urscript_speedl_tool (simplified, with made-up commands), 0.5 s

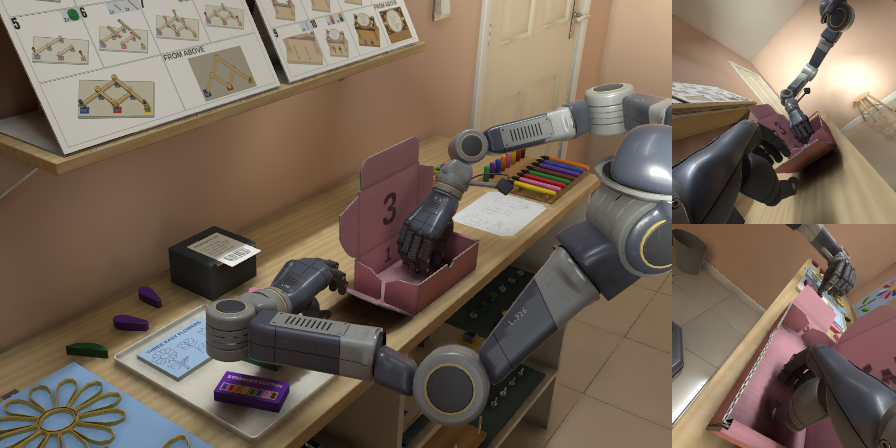R 193 710 1271, -5 100 2, -63 -1 -78, 29, tips 15 25 124, 21 68 125, 4 69 125, -12 69 122, -27 72 109. L 5 643 1030, 37 70 61, -42 71 -57, 29, tips 15 -25 125, 21 -69 126, 4 -69 125, -13 -70 122, -27 -72 109. Base. Camera 727, 1 44 90, 100 -2 0

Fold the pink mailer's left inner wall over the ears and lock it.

right: speedl(in_tool([0.000, 0.000, 0.000, 0.00, 0.00, 0.00]), a=5)
right: rq_move(130)
right: set_thumb([0.000, -0.001, 0.002])
right: set_index([-0.001, 0.003, 0.001])
right: set_middle([0.000, 0.000, 0.000])
right: set_ring([0.000, 0.000, 0.000])
right: set_little([0.000, 0.000, 0.000])
left: speedl(in_tool([0.001, 0.009, 0.008, 0.00, 0.00, 0.00]), a=5)
left: rq_move(176)
left: set_thumb([0.000, 0.000, 0.000])
left: set_index([0.000, 0.000, 0.000])
left: set_middle([0.000, 0.000, 0.000])
left: set_ring([0.000, 0.000, 0.000])
left: set_little([0.000, 0.000, 0.000])
set_base([0.000, 0.000, 0.000])
